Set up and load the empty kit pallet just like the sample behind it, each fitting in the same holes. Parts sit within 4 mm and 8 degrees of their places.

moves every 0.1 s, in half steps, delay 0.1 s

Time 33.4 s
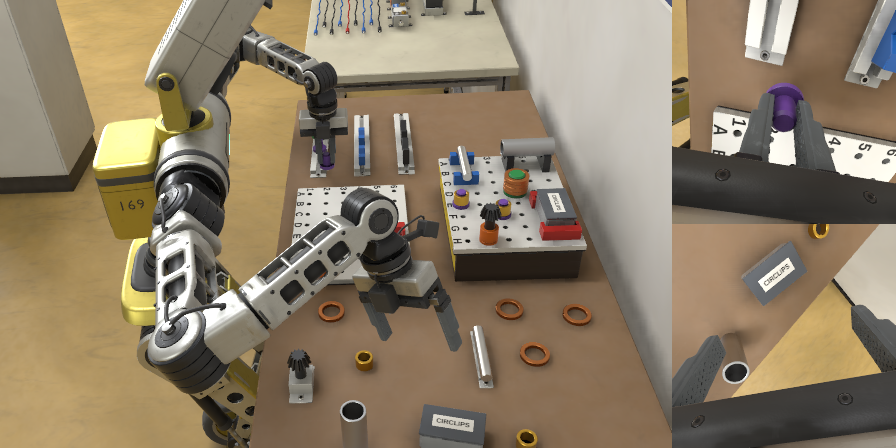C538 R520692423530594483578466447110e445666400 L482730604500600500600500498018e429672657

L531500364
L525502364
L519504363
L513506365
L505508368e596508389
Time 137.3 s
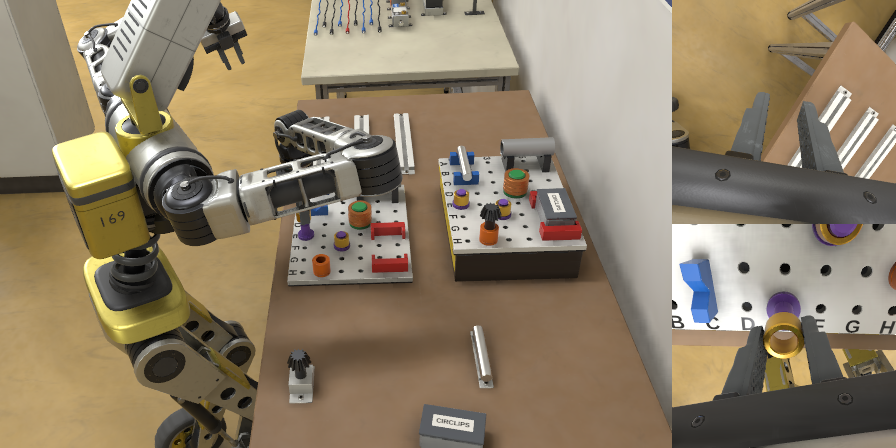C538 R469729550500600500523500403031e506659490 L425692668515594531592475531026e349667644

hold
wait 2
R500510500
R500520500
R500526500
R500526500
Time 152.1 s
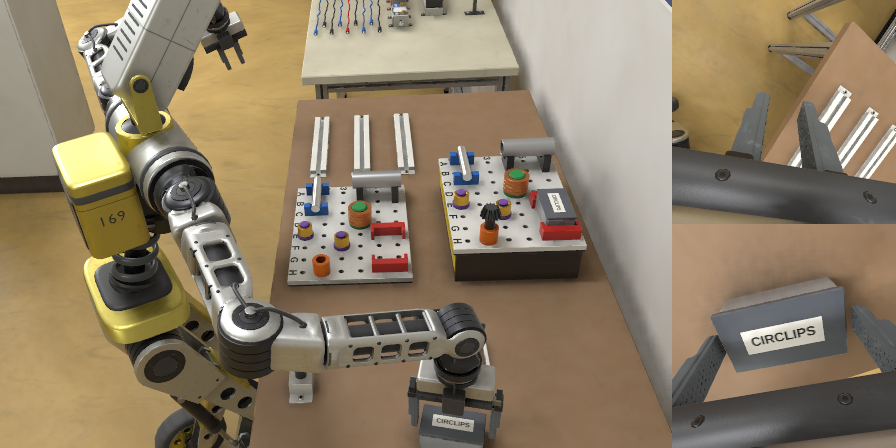C538 R533738419500600500597500477110e462673410 L425692668515594531592475531026e349667644

R500502500500500500460
R500502500500500500490
R500498500500500500490
R498486502500502500490
R498474508500504500500
R496466534500512500500e496508500
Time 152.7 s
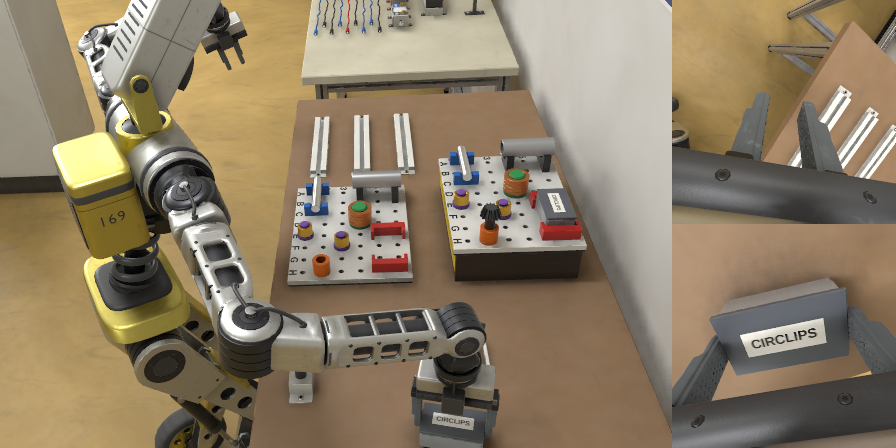C538 R533737419500600500597500476099e462673410 L425692668515594531592475531026e349667644

R492466569500522500500
R485470601500534500500
R481476623500542500500
R479482635500544500500
R479486637502546500500
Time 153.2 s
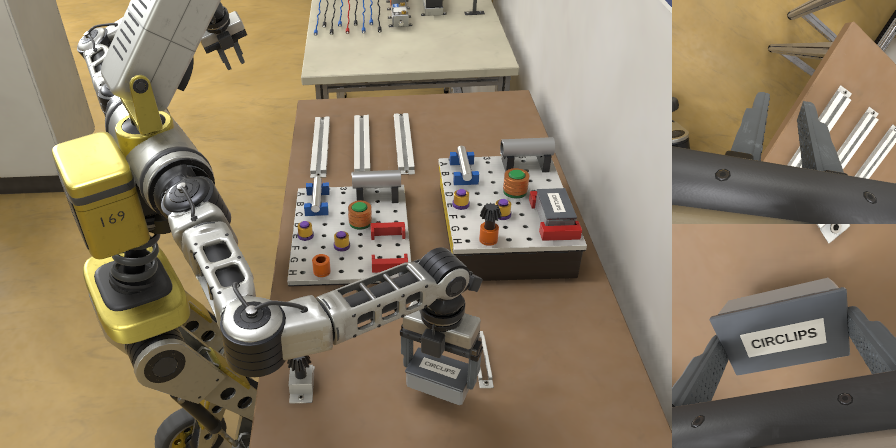C538 R529729443500600499587499450099e463673411 L425692668515594531592475531026e349667644

R477488637502546500500
R477490637502546500500
R479492635502546502500
R479492635502548502500e575474562
R479494637500548500500e578466572
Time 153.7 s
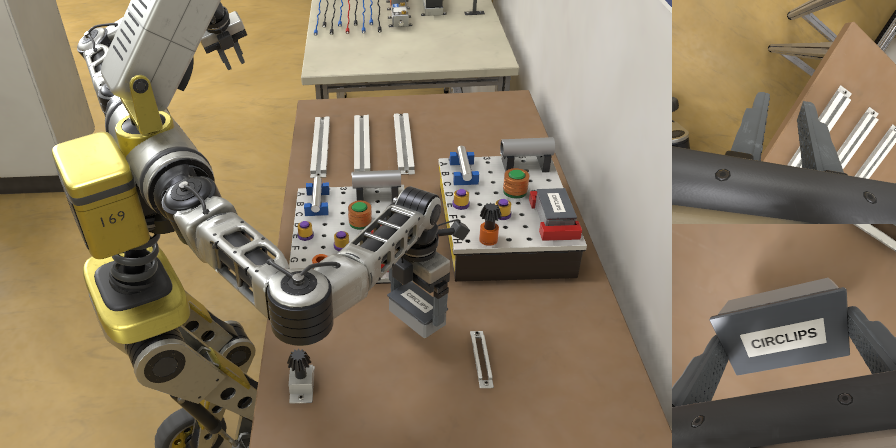C538 R523726480500600500558500419099e479668420 L425692668515594531592475531026e350667644

R479494635500548498500
R479496635500546500500
R479496635502546500500
R479498631502546500500
R480500621502542500500
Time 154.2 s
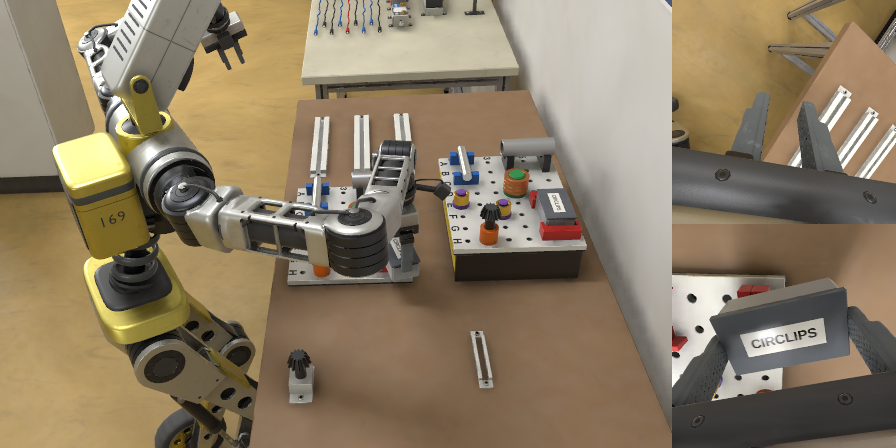C538 R517725516500600499519499402099e499661444 L425692668515594531592475531026e350667644

R487502591502532500500e529492585
R491502559502520500500e515494555
R495502526502510500500e505494526
hold
hold
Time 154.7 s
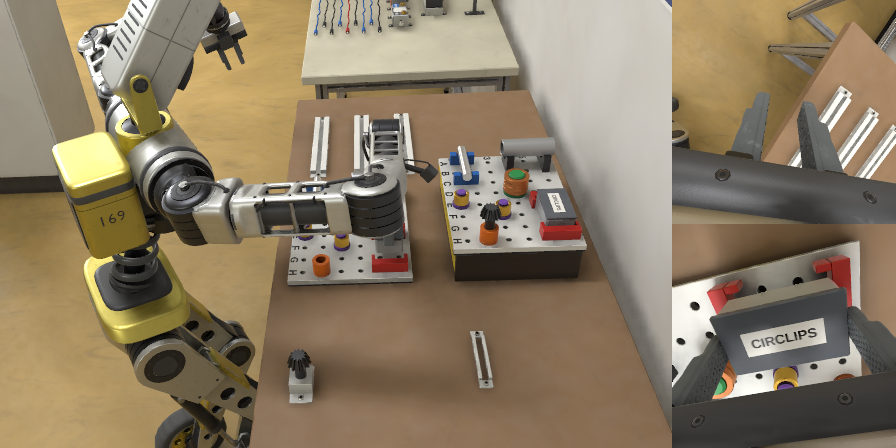C538 R514726534500600500498500400099e506659463 L425692668515594531592475531026e349667644

hold
R500510500
R500524500500500502500
R500534498
R500534498
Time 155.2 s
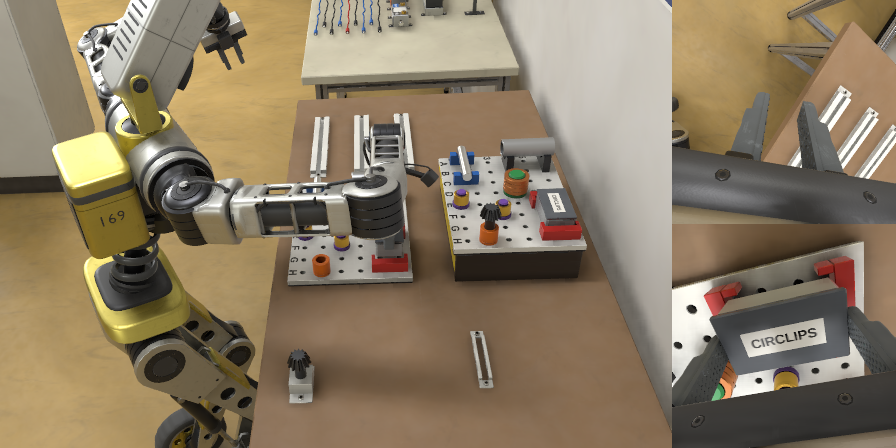C538 R514729534499600500498500400099e506660463 L425692668515594531592475531026e349667644

R500526500
R500518500
R500510500
hold
hold
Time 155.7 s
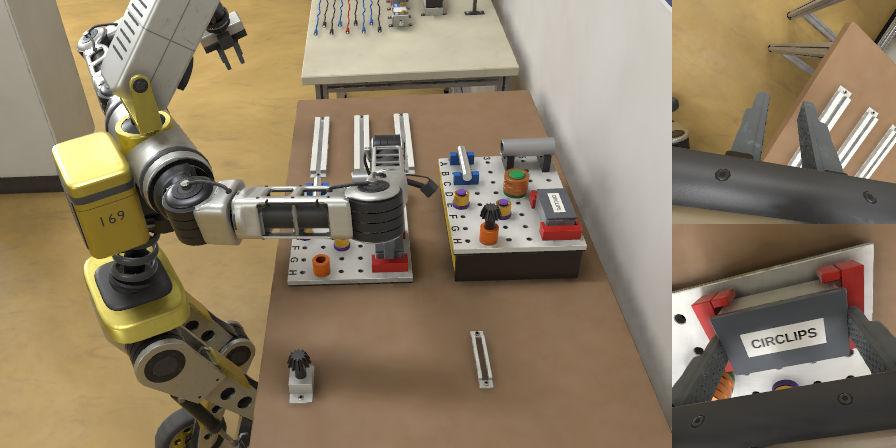C538 R514734534499600500498500400099e506663464 L424692668515594531592475531026e349667644

R500504500500500500511
hold
hold
R500500500
R500496500
R500484500
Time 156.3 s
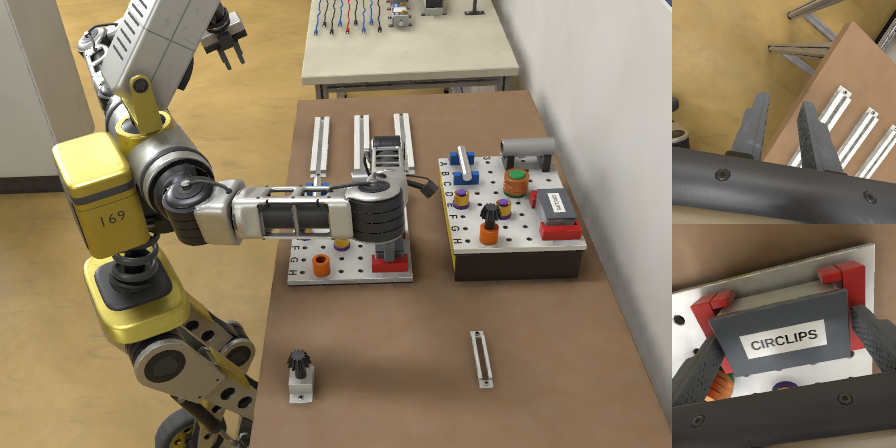C538 R514735534500600500498500400110e506663464 L425692668515594531592475531026e349667644

R500468500
R500448498
R498436494500500502500
R487444475500504504500
R475462449500508508460
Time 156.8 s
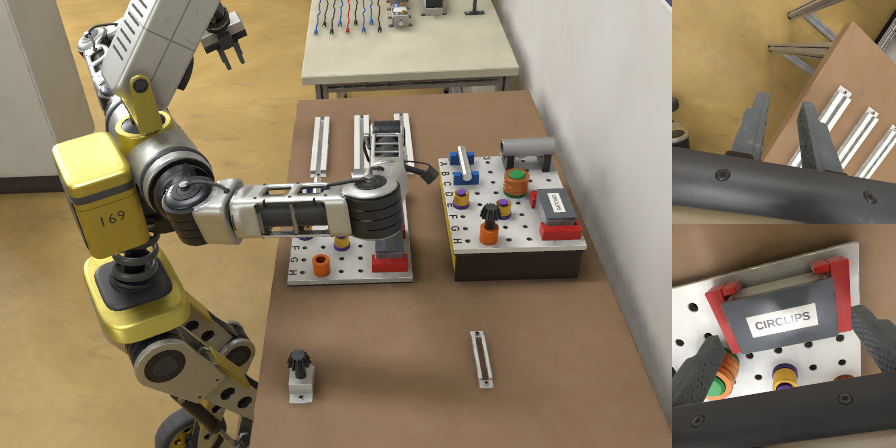C538 R514725533499600500497500400110e505659462 L425692668515594531592475531026e349667644

R461476416501514512460
R450484393501520516460
R446490381501522516487
R445494379503520516500
R443498379503520518500
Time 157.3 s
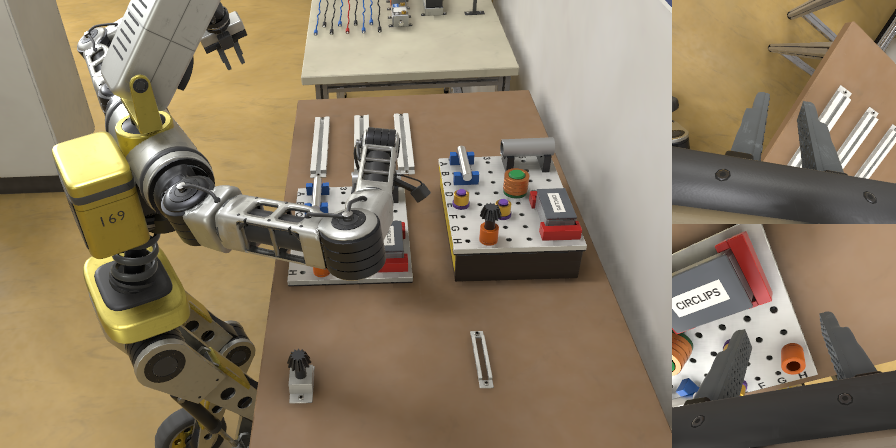C538 R503718510489599502483500401061e495661438 L425692668515594531592475531026e349667644

R443502379503520518500
R444502381503520518500
R444504381503520516500e366556425
R444506381505520516500e359556441
R446508383505520516500e356544458
